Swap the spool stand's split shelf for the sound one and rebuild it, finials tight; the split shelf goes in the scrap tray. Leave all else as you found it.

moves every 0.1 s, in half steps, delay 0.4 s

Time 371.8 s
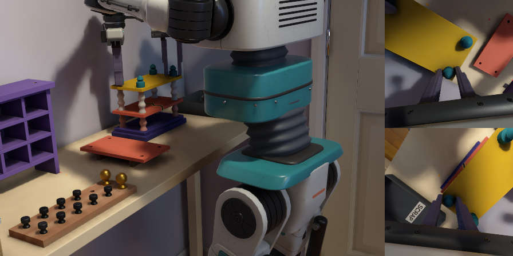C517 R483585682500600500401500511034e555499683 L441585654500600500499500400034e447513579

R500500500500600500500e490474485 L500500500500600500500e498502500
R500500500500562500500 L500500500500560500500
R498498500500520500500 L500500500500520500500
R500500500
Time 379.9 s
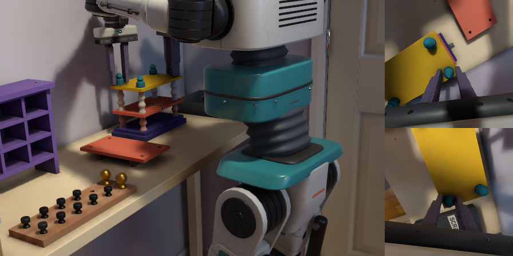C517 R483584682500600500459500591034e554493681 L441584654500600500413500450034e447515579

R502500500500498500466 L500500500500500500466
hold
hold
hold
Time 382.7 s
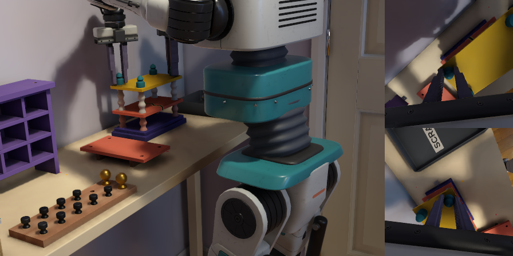C517 R483584682500600500544500410026e557505686 L441584654500600500585500553026e448510580

R500496500500392500500 L500496500500392500500
R500496500500392500500e500502500 L500496500500392500500
R500496500500392500500 L500496500500392500500
R500494500500392500500 L500496500500392500500e507488505
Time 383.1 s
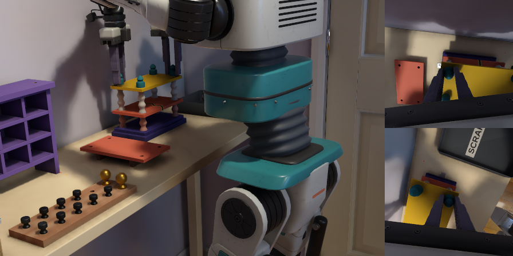C517 R483584682500600500596500472026e557507686 L441584654500600500519500598026e448509580

R500494500500394500500 L500496500500392500500
R500494500500394500500 L500494500500392500500
R500494500500416500500 L500494500500416500500
R500494500500460500500 L500494500500460500500
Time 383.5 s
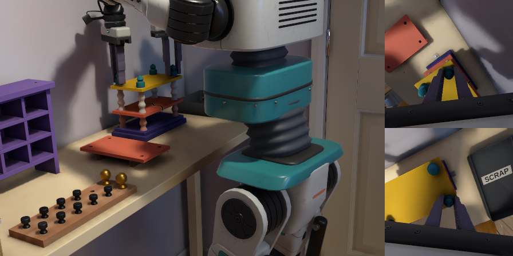C517 R483584682500600500585500552026e557509687 L441584654500600500440500580026e449507580

hold
hold
R498494500500500500510 L500496500500502500510
R498494500500500500508 L500496500500502500508e507492505
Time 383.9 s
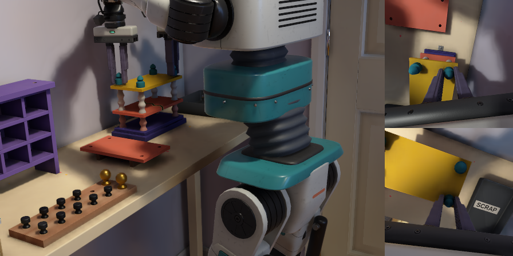C517 R483584682500600500534500594026e558511687 L441584654500600500403500524026e450505580

Le507492505
L500496500500500500500
R502502498
hold
R502504500500508500500 L500502500498508500500
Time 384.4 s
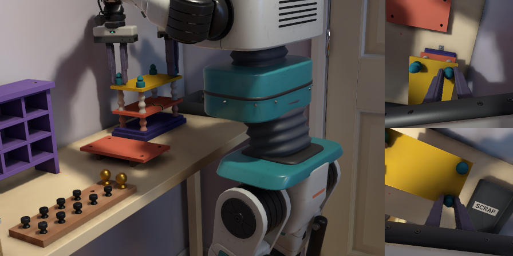C517 R483584682500600500533500595027e558511687 L441584654500600500403500523026e451504581

R502502500500546500500 L500502500500546500500
R500500500500586500500e498488498 L502502498500588500500
R500500500500604500500 L500500498500604500500
R500500498500608500500 L500500500500606500500
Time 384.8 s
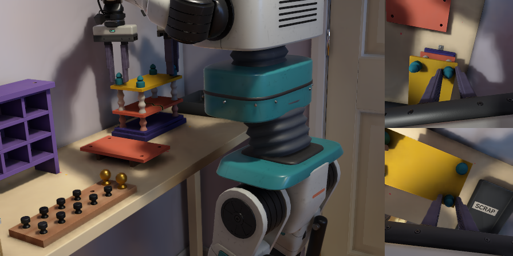C517 R482583682500600500533500594034e558511687 L441583654500600500403500523034e451503581

R500502500500608500500 L500500500500608500500e496508499
R500500500500608500500 L498500500500608500500
R500498500500608500500e499486496 L500500500500608500500
R500500500500608500500 L500502500500608500500
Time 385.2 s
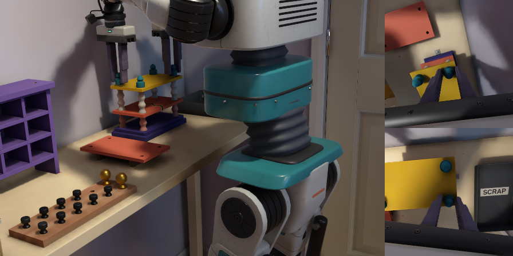C517 R483583682500600500577500563034e557509687 L441583654500600500429500571034e450505580

R500500500500608500500 L500500500500608500500e498504500
R500500500500608500500 L500500500500608500500
R500500500500606500500 L500500500500608502500
R500502500500606500500 L500502500500606500500e498508498
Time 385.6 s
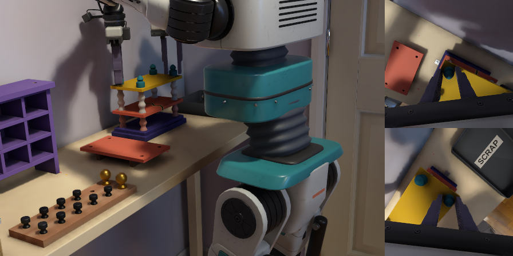C517 R483583682500600501599500485034e557507686 L441584654500600500505500600034e449508580

R500500500500608500500e501486496 L500500500500606500500
R500500500500608500500 L500500500500608500500
R500500498500608500500 L500500498500608500500
R500500500500608500500 L498500500500608500500e500504500
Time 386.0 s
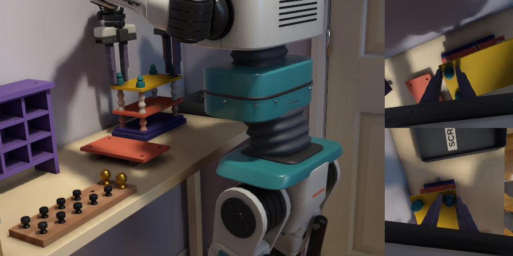C517 R483584682501600500556500417034e556505686 L441584654500600500577500564034e448509580

R500500500502608500500 L500500502500608500500
R500500500502608500500e499482494 L502500500500608502500
R500500500500606500500 L500500500500608502500
R500500500500606500500 L498500500500608500500
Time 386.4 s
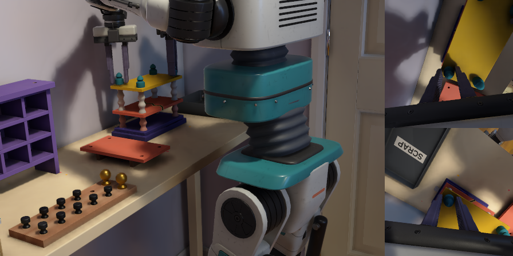C517 R483584682501600500487500401034e556503685 L441584654500600500600500497034e447511579

R500502500500608500500 L500502500500606498500e498502498
R500500500500608500500 L500500500500606500500
R500498500500608500500e495480491 L500500500502608500500
R500500500500608500500 L500500500500608500500
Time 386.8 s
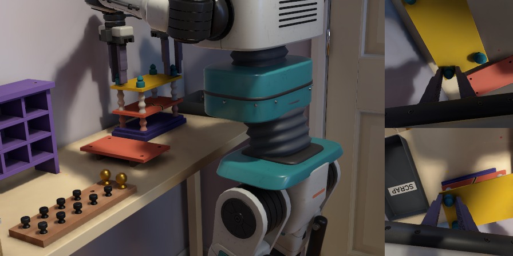C517 R483584682500600500413500451034e556500684 L441584654500600500557500418034e447512580

R500500500500608500500 L498500500500608500500
R500502500500608500500 L502502500500608500500e500502500
R500500500500608500500 L500502500500608500500
R500500498500600500500e492478487 L500498500500600500500
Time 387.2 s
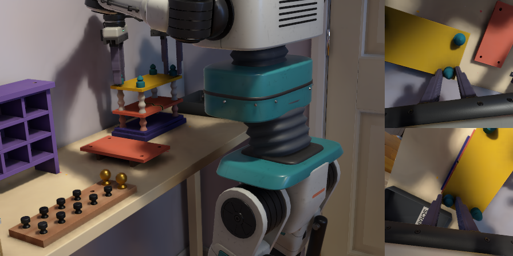C517 R483584682500600499405500531034e555497683 L441584654500600500478500402034e447513579

R500500500500560498500 L500500500500562500500
R500500500500520498500
hold
R502500500500500500466 L500500502500500500467
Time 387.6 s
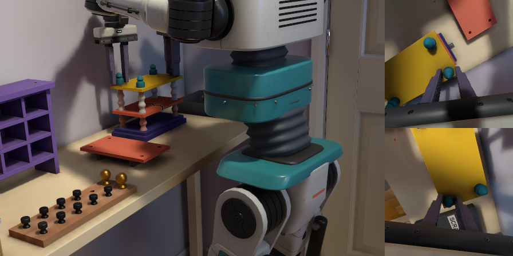C517 R483584682499600500459500591034e554493681 L441584654500600500413500450034e447515579

hold
hold
hold
hold
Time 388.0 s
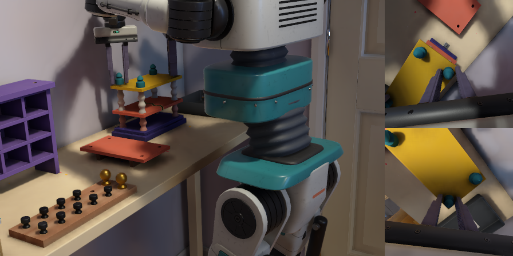C517 R483584682500600500486500599034e553491679 L441584654500600500403500476034e446515579

hold
R500500500500492500500 L500500498500492500500
R500500500500454500500 L500498498500454500500
R500498500500412500500 L500498498500412500500e500490498
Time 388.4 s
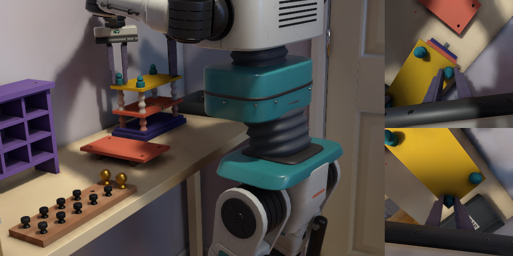C517 R483584682500600500486500599025e553491679 L441584654500600500403500476026e447515580

R500498500500396500500 L500498500500394500500
R500498500500394500500 L500498500500392500500
R498498500498392500500 L500498498500394500500e499494496
R500500500498392500500 L500500498500394500500
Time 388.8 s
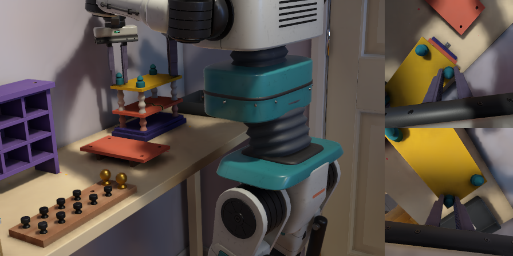C517 R483584682500600500471500596025e554492680 L441584654500600500408500461026e447515580

R500500500500392500500 L500500500500392500500
R500500500500392502500e503510505 L500500500500392500500e502492502
R500500500500392500500 L500498500500392500500
R500498500500392500500 L500498500500392500500
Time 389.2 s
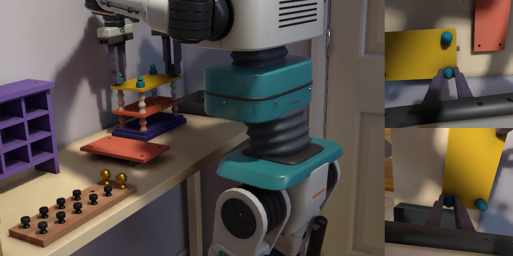C517 R483584682500600500410501544025e555496682 L441584654500600500465500406026e447514579

R500498500500394500500 L500498500500392500500e504490503
R500500500500394500500 L500498500500392500500
R500500498500392500500 L500498500500392500500
R500498500500400500500 L500500500500400498500e502494500
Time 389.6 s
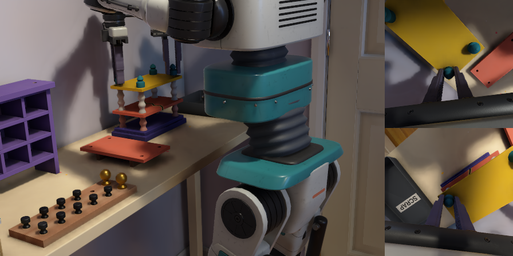C517 R483584682501600500407500463025e555499683 L441584654500600500546500411026e447512579

R500500500498438500500 L500500500500438498500
R500500500 L500498500500480500500
R500500500500498500500 L500500500
hold
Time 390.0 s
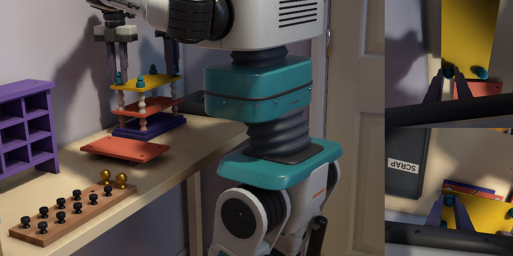C517 R483583682501600500464500407025e556502685 L441583654500600500596500474026e447511579

R500498500 L500498500
R500488500 L500490500
R500476498500498500500 L500474498500502500500
R505464497500494500500 L507442493500512500500
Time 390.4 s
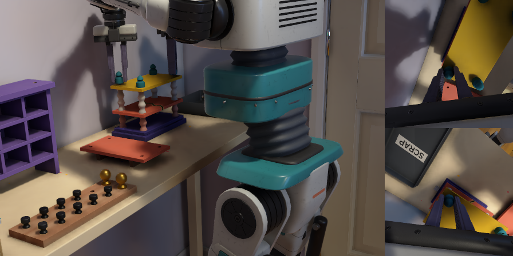C517 R483583682501600500490500400025e556504685 L441583654500600500600500501026e447510579

R513460492500488500500 L516418484500524500500
R526476483500486500500e526482502 L535428466500526500500e484450468
R537500477500486500500e534490505 L553458449498526500500e474454452
R553526469500482500500 L570496431498530500500e465470445
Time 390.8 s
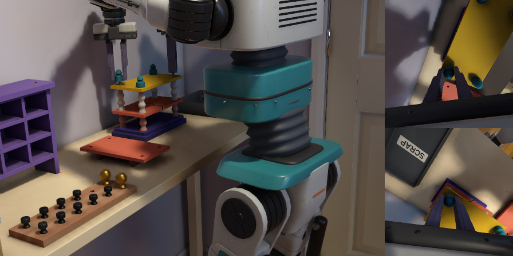C517 R483581682501600500491500400025e557502685 L441581654500600500600500500026e447509579

R562544460498476500500 L581526422498534498500e463486444
R566550457498474500500 L586540417498536498500e468496453
R568552457498474498500 L586544417498536498500e475500462
R570552457500474498500 L586550419498534498500e481506473
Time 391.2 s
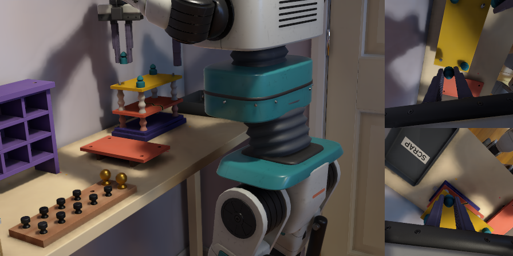C517 R488576679500600500501500400025e562499685 L448566647499600501598501481026e444499572

R570552457500474500500 L583558423498534498500e486512486
R566554459498474500500 L577570428498536498500e490520499
R564558460498476500500 L570580433498536500500
R557566463500476500500 L558594441498534500500
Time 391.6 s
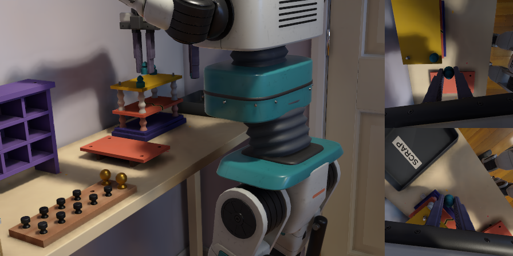C517 R503586670500600500520500402025e574503688 L467573629499600501589501455026e437496561

R549574468500474500500 L549602454500534498500
R537582477498474498500 L537612465500536498500e508558533
R526584483498474498500e497550506 L526616475500534500500e510560534
R515576492500478500500e495548503 L514604486500530500500e508560527
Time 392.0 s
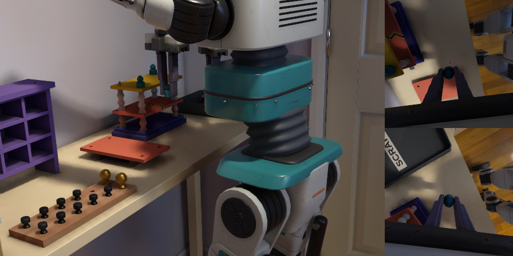C517 R518599661500600500539500408025e583509690 L484589613499600500574501433026e435500560

R506560497500484502500 L507584495500524500500e507554519
R502540498 L502556498500514500500e506532513
R500526500500498500500e498520500 L500530500e503510506
R500512500 L500512500e498506500
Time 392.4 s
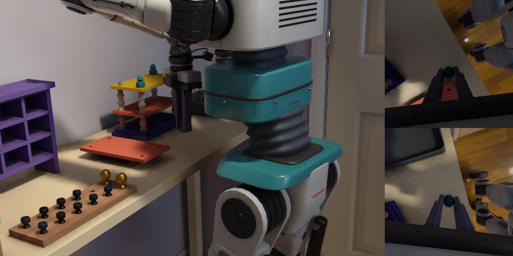C517 R527617655501600500557499418025e584518691 L492613605500600500554500416026e436513567

hold
hold
R500502500
R500500500500500500527 L500502500500500500526
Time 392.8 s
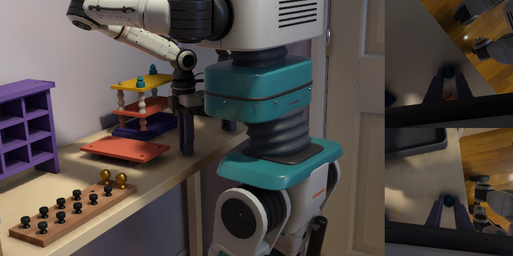C517 R527627654500600499563499422025e583524691 L493627604500600500543500410026e438521571

hold
hold
hold
hold
hold
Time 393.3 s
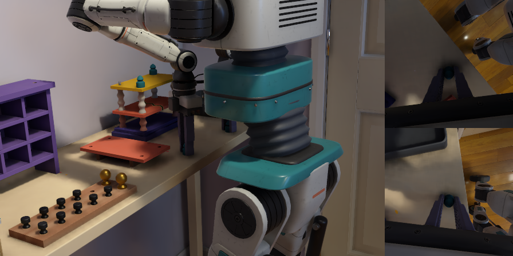C517 R527627654500600500563500422025e583524691 L493627604500600500543500410026e438522571

R500498500 L500496500
R500488500 L500488500
R498474500500506500500 L498474500500502500500
R495448503500536500500 L497452504500522500500
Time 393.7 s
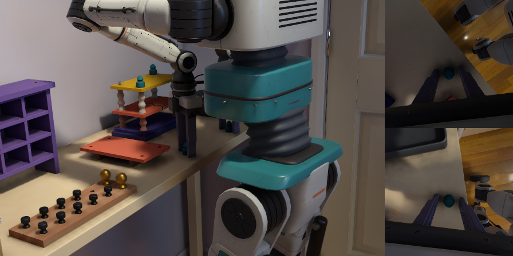C517 R528627654500600500563499422052e583524691 L493627604500600500543500410052e438522571

R495422505500570500500 L497434506500542500500
R491412507500586500500 L490422511500554500500
R483412510500590498500 L483418518500560500500
R474414517500590498500e496464497 L476422527500562500500
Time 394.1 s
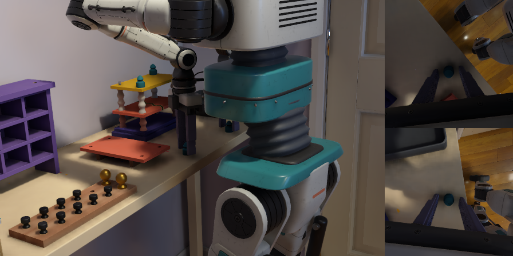C517 R527624654500600500562500421052e584523691 L493624604500600500543500410052e437520570

R465416521500590498500e488460498 L469426536500562500500
R456422526500590500500e478464497 L464432543498562500500
R449430531500590500500e470466496 L457440549498562500500
R443438537500590498500 L454444552500562500500
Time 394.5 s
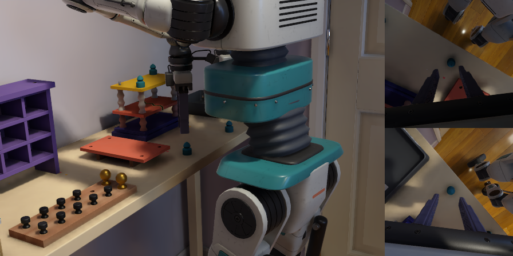C517 R525606656500600500505500400052e589518690 L491608606500600500505500400052e436509566

R436446540500590498500 L454446552502564500500e502490498
R432454541502590500500 L453446552502564500500e504490503
R429462545502590500500 L452448554500562500500e507494509
R425468546502590500500 L454448554500562500500
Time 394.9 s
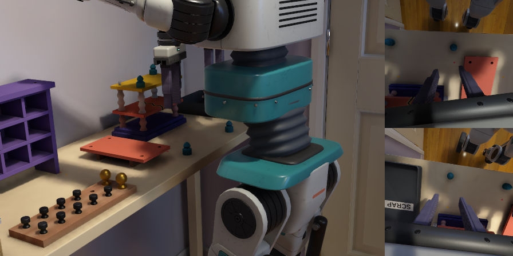C517 R516588662500600500440500420052e585509690 L483592616500600499459500409052e435503562

R425472548502590500500 L454448554500562500500
R425472548502590502500 L457456551502558502500
R425474548502590502500 L462468545502552502500
R425474548502590500500 L467490538500540500500
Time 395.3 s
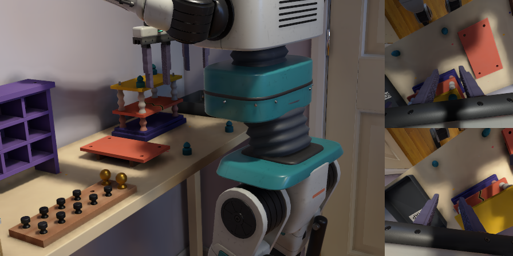C517 R501577671501600500403501477052e573503688 L472580627500600500421500438052e436502563

R423478548500590500500 L474512529500532500500e510510517
R429494545502584502500 L483534518502536500500e503516510
R440516538502576502500 L492550511502536500500
R458544529502574500500 L497552506502522502500
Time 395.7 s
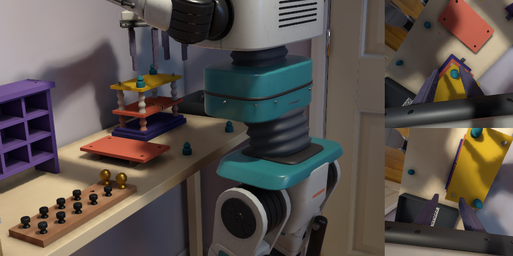C517 R484571682501600500411501545052e558500685 L463570638500600500403500478052e439502567

R475564517502570500500 L498542502
R491568509502544502500 L500532500500502500500
R499558504502514502500 L500522498
R502536500 L500512500
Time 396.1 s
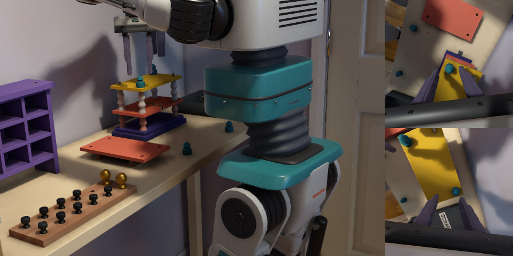C517 R468570691501600499456501590052e542502678 L459577643501600500400501504052e440507571

hold
R500500500
hold
R500500502500500500490 L500500500500500500460
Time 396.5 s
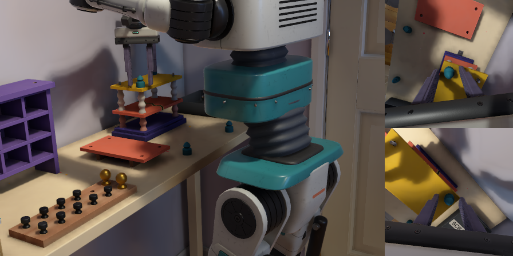C517 R465584693500600500489500599052e538508678 L459584643500600500400500508052e439511571

L500500500500500500460
L500498500500500500460
hold
L500500500
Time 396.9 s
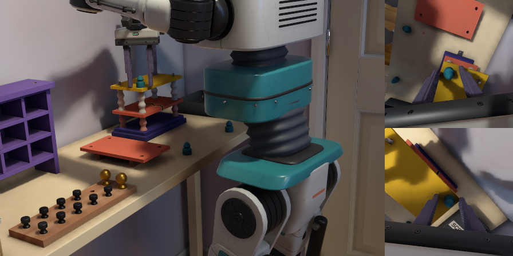C517 R465585693500600500489500599052e538509678 L459585643500600500400500508052e439511571

L500500500500500500465
hold
hold
R500498500500500500460
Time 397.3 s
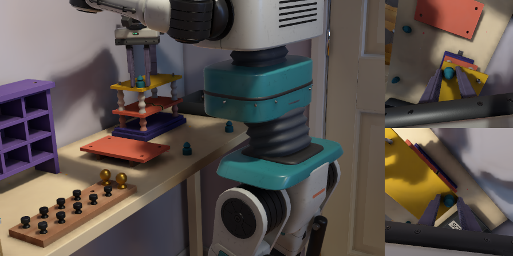C517 R465585693500600500489500599042e538509678 L459585643500600500400500508027e439511571

R500498500500500500460
R498500500500500500460
hold
hold
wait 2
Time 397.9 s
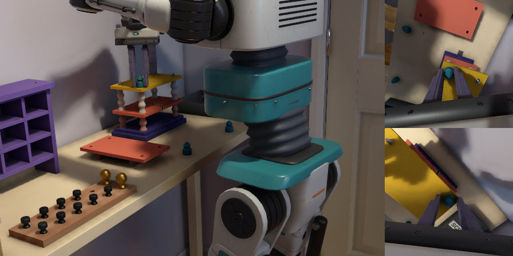C517 R465585693500600500489500599042e538509678 L459585643500600500400500508025e439511571

R502500500500500500470
R502500500500492500500 L500500500500492500500
R502500500500454500500 L500500500500452500500e502492500
R502500500500412500500 L500500500500412500500
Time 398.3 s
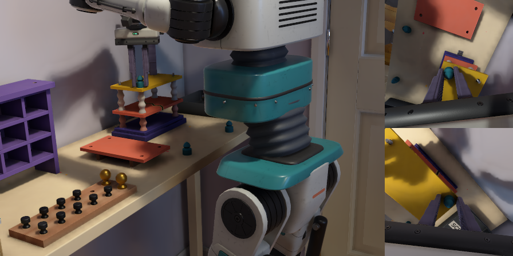C517 R465585693500600500489500599030e538509678 L459585643500600500400500508025e439511571

R502500500500396500500 L500500500500396500500e502488498
R502500500500392500500 L500500500500392500500
R502500500500392500500 L500500500500392500500e502488498
R500500502500392500500 L500500500500392500500
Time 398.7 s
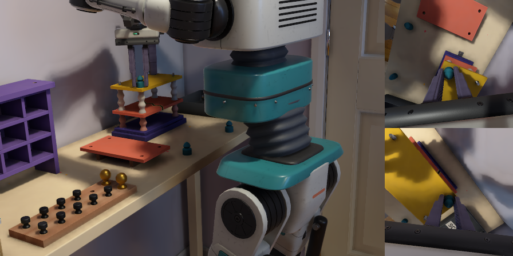C517 R465585693500600500474500597026e538509678 L459585643500600500400500493025e440510571

R500500502500392500500 L500500500500392500500e502488498
R500500502500392500500 L500500500500392500500
R500500502500392500500 L500500500500392500500e504484499
R500500502500392500500 L500500498500392500500
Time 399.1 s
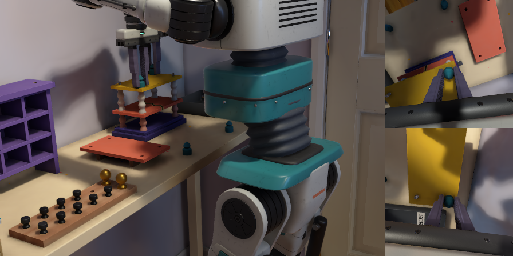C517 R465585693500600500412500547026e538511678 L459585643500600500437500423025e440508571

R500500502500394500500e496500499 L500500498500392500500
R498500502500394500500 L500500498500392500500
R498500502500392500500 L500500498500392500500e508482503
R498500502500392500500 L500500498498392500500
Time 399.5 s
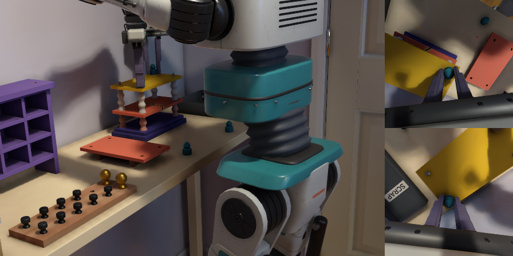C517 R465585693500600500406500467026e539512679 L459585643500600500515500401025e441505571

R498500502500392500500 L500500498498394500500e512480504
R498500500500392502500 L500500498498394500500
R498500500500392502500 L500500498498392500500
R498500500500392500500 L500500498500392500500e512480504
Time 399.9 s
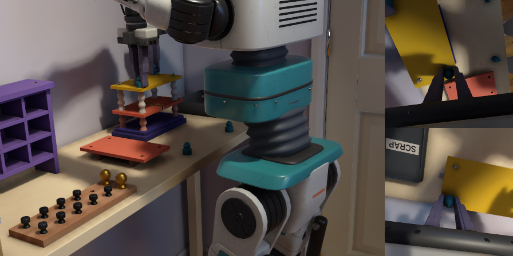C517 R465585693501600500461500408026e539513679 L459585644500600501583500444025e442502571

R498500500500392500500 L500500498500392500500
R498500498500392500500 L500500498500392500500e514480504
R498500498500392500500 L502500498500392500500
R498500498500392500500 L502500498500392498500e516478504
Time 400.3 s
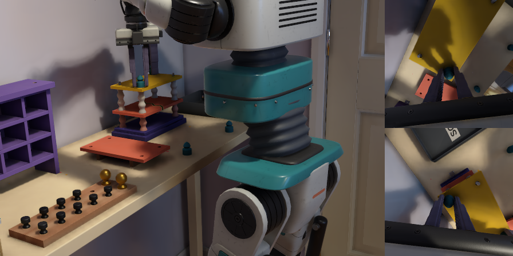C517 R465585693500600500541500409026e539514679 L459585644500600500597500523025e444499572

R498500498500392500500 L502500498500392498500
R498500498500392500500 L502500498500394500500e508490501
R500500498500392500500 L502500498500394500500
R500500498500392500500 L502500498500392500500e500500500
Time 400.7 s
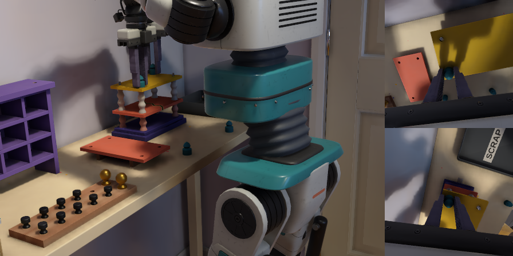C517 R465585693500600500595500469026e539515680 L459585643499600500549500587025e447494573

R500500498500392500500 L502500498500392500500
R500500498500400500500 L502500498500400500500
R500500498500438500500 L502500500500438500500
hold
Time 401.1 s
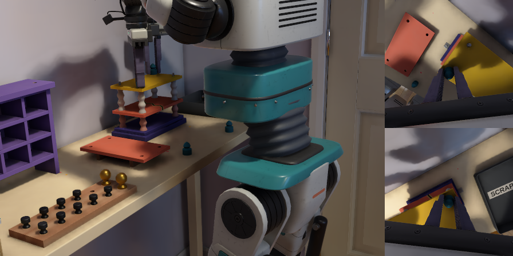C517 R465585693500600500587500549026e539516680 L459585643500600500469500595025e450491573

hold
R502500498500500500500 L502500500500500500500
hold
R500500498500500498510 L502500500500500500510
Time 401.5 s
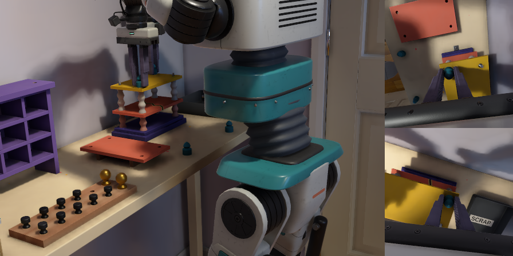C517 R465585693500600500537500593026e539517680 L459584643500600500416500554025e451490574

R500500498500500498508 L500500500500500500509
hold
R502500500500502500500
hold
L500500500
